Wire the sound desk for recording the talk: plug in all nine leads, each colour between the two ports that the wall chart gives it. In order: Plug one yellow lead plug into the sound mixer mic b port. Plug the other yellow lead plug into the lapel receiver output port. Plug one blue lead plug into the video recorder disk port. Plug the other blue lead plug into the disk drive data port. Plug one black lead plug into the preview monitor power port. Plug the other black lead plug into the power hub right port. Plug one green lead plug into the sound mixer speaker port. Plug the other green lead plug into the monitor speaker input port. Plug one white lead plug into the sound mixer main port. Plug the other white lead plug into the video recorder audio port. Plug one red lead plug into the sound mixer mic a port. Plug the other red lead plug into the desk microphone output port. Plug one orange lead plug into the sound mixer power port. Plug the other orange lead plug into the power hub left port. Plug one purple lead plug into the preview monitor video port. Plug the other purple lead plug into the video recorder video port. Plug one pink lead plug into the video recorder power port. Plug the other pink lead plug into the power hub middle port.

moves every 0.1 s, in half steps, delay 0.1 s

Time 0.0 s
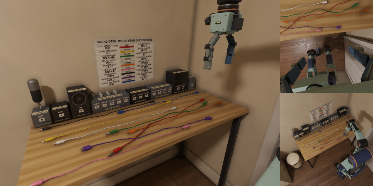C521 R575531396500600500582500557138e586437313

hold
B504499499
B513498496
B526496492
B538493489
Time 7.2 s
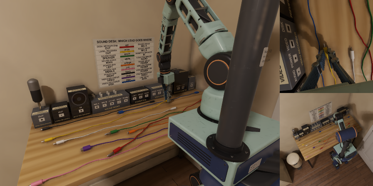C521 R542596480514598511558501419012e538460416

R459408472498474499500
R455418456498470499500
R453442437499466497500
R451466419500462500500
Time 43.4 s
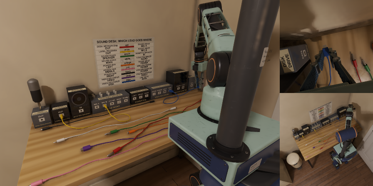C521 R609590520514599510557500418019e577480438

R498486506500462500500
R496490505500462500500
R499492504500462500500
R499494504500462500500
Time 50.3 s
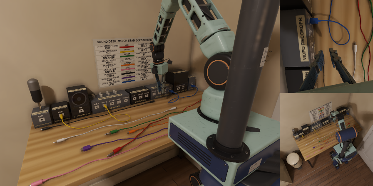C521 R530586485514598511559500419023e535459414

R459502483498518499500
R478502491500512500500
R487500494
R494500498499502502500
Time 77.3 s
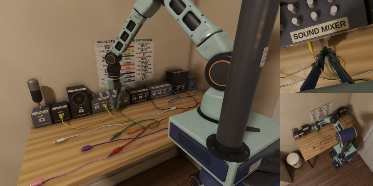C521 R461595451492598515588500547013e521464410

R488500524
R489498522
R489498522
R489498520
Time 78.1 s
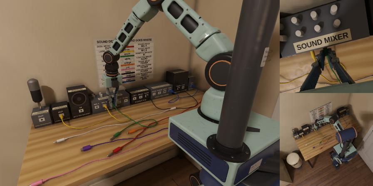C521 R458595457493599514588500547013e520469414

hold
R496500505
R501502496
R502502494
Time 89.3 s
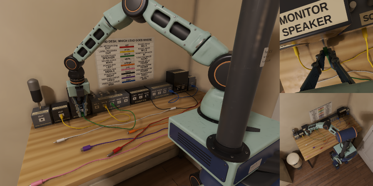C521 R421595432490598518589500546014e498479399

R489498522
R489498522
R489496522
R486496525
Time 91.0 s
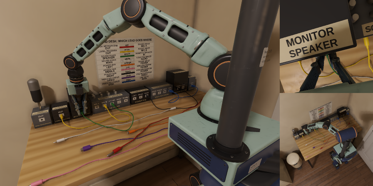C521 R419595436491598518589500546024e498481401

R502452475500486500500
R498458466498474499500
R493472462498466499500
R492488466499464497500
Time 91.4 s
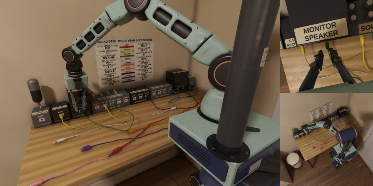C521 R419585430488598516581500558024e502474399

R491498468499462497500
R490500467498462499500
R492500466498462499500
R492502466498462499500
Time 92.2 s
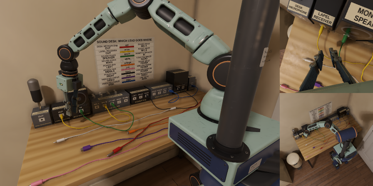C521 R415585414483598507537500593024e503474402

R493502464500464500500
R493502464500462500500
R493502464500462500500
R493502464500464500500
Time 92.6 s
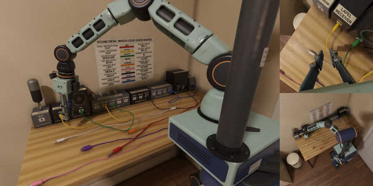C521 R413585407483599501508500600024e503476403

R493502462500464500500e498512512
R493502462500462500500
R493504464500462500500
R493504464499464502500
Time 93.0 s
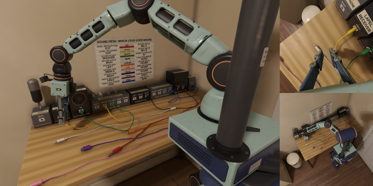C521 R412586398483599497480500598024e502478404

R493502462497464501500
R495502465498466499500
R495502471500472500500
R495502477500478500500
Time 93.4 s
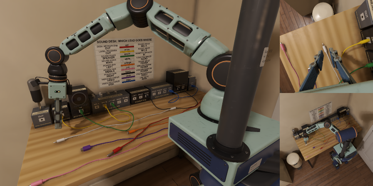C521 R410587390485598492455500589024e500481405

R497500489500486500500
R500502494500494500500
R501500498500498500500
hold
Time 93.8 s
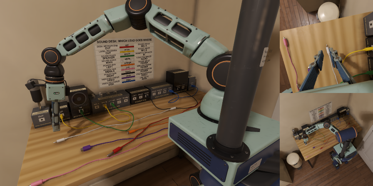C521 R410587388485598491447500585024e499482405

R500500500
hold
R500504500500500500497
R503516503
R506532508
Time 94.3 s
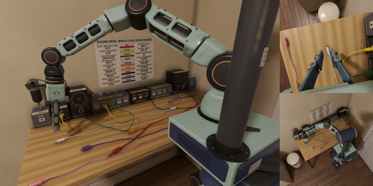C521 R410587388485598491447500585021e499483405

R509550511
R507560511
R504554506
R501540503
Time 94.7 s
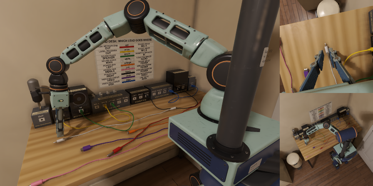C521 R411598390486599491447500585021e497488407

R500528500
R500520500
R500510500
hold
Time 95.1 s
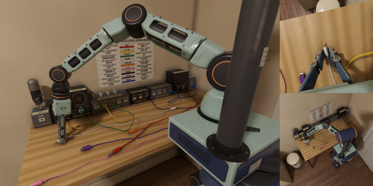C521 R411604390485598491447500585021e496490407

hold
R500504500500500500490
R500504500500500500490
R500504500500500500490
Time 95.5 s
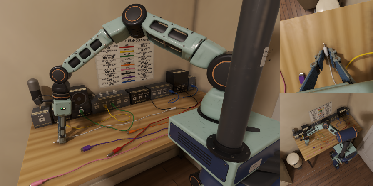C521 R411604391485598491447500585013e496490407

R501502498498500499487
hold
hold
hold
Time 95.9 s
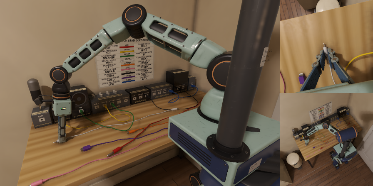C521 R411604391485598490447500585012e496490407

hold
hold
hold
hold
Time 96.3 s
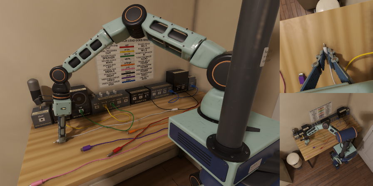C521 R411604390485598490447500585012e496490407

R507482504500506500500
R515456513500512500500
R519426525500520500500
R526412531500526500500
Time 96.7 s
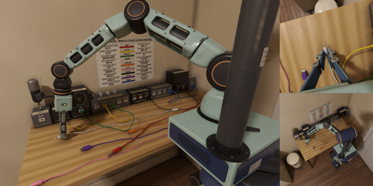C521 R414595393484598492455500589012e501482407

R534416538501530498500e551438504
R542430545499534497500e551444504
R545454548499538497500e547452498
R547472549501540498500
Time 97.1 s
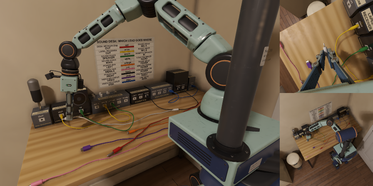C521 R423580402483598496479500598012e512469407

R549484550501538498500
R549488550500538500500
R551492550498538499500
R551496550501538498500
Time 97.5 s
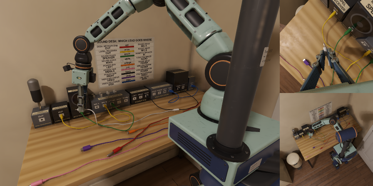C521 R434577413482598501508501600012e520462406

R551498550501538498500
R551500550501538498500
R552504553501536498500
R554506553501538498500
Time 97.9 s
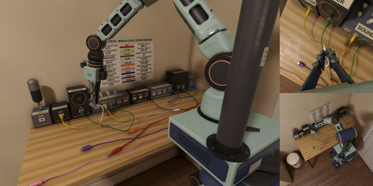C521 R445577424484598506537500593012e526457404

R554510553500538500500
R554514553500538500500
R558520555501538498500
R557524556501538498500
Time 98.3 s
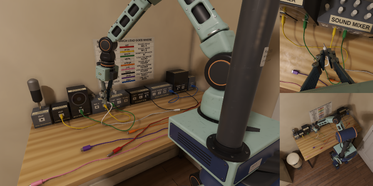C521 R458580436486599510562500579012e530455404

R557526556500538500500
R556528556500538500500
R545532550501534498500
R530538543503530499500
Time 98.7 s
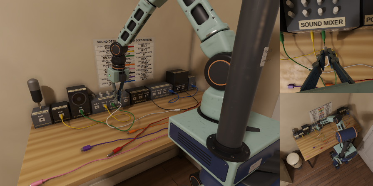C521 R469586448490599513581500558012e530456406

R514542536503524499500
R500538532500516500500
R496526524500508500500
R498512514
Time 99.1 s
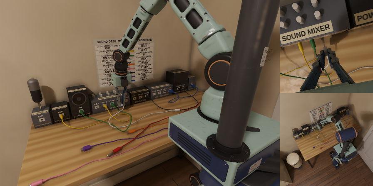C521 R471594455493599515588500547012e526462411

R498502506
hold
hold
hold
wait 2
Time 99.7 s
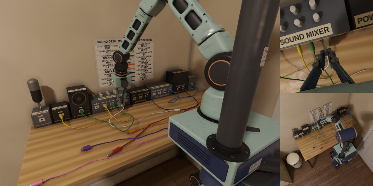C521 R471595456492599515588500547012e526462411

R499502510503502503500
R498506520505502504500
R496506520503502503500
R494502517
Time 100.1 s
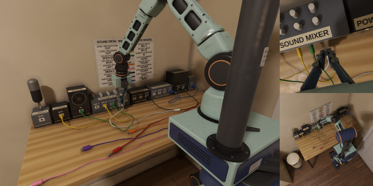C521 R470596459491598517589500546012e525463412

R493498515502500501500
R490496518
R488496525e503508511
R484496530
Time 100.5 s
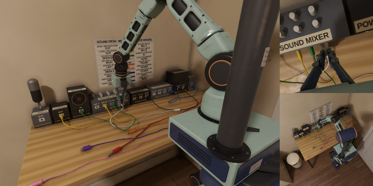C521 R470595460492598516589500546012e525464413

R480496536
R478496541
hold
hold
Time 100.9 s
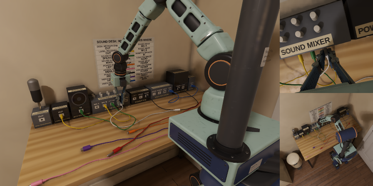C521 R468595462492598516589500546012e525466415

R494498511
R500502500
R501502498
hold
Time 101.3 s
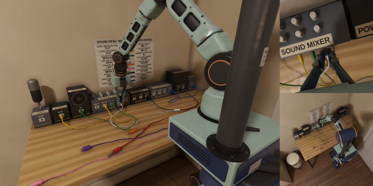C521 R469596462490598518589500546012e525464414

hold
R500500500498500499500
R500498500496498499500
R500498500494498498500
R500498500497498497500
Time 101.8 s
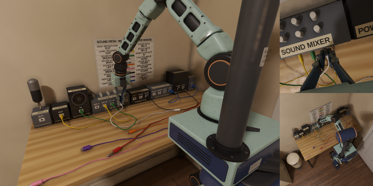C521 R469595462491598516589501546012e526465415

R500500500497498497500
R500498500496498499500
R496500505496500499500
R494500511498500499510
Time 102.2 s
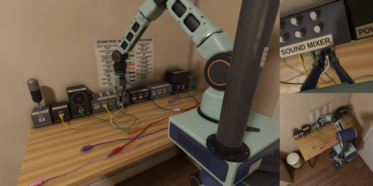C521 R469595462493599512588501547012e526467417

R494500511500500500509
hold
hold
hold
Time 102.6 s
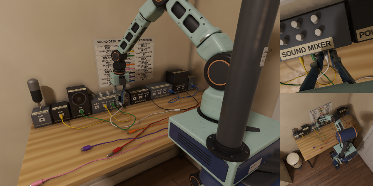C521 R468595464493599511588500547021e526468418

R501500498501500503500
R501498496503500503500
R504498495506500502500
R502498494506500502500
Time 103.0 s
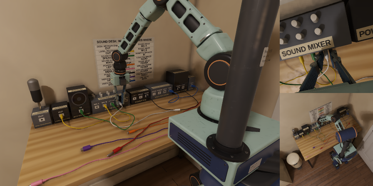C521 R468595463492599513588501547021e526466416

hold
hold
hold
R500500500500500500479
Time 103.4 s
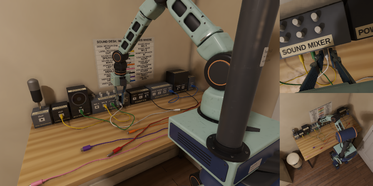C521 R468595463491598515588501547021e526465415

hold
hold
hold
hold
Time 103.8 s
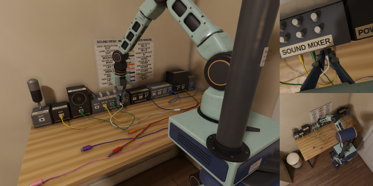C521 R468595463491598515588501547012e526465415

hold
R499500502
R496498507
R494498513
R491496516
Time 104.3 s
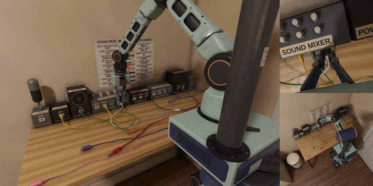C521 R468595463492599514588500547012e526466416

R491496516
hold
R495498509
R501500496
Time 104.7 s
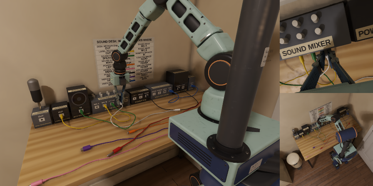C521 R468595463492599514588500547012e526466416

R505502491
hold
hold
hold
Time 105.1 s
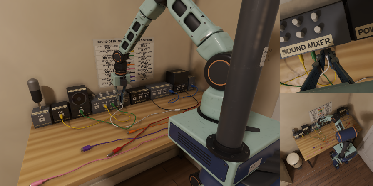C521 R468595463491598516588501547012e526465415

hold
hold
hold
R501500498498500499510
